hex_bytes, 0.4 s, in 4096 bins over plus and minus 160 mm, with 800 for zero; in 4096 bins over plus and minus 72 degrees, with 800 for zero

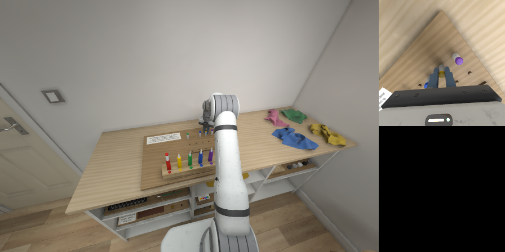R 127 627 731, 1 100 1, 92 0 -40, 15. Base. Camera 679, 0 62 79, 100 0 0

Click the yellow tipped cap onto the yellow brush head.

7A17CA6948007FF7EBFFF800800800
